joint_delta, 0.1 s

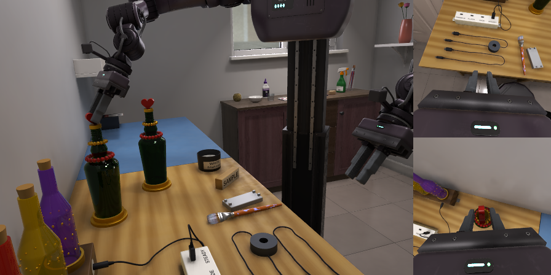R joints 70 70 -85 101 -54 -36 -44, 562 -402 287, 51 -25 -82, -44 -90 0, 35. L joints 52 72 -101 112 -8 -12 -118, 429 201 164, 46 -44 -77, -70 -72 0, 20. Torso joints 929. Base. Camera 1090 211 429, -84 -46 -27, -47 88 -6

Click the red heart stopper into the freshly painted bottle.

R500499500499500501500501 L500499500499500500500500 B500500500
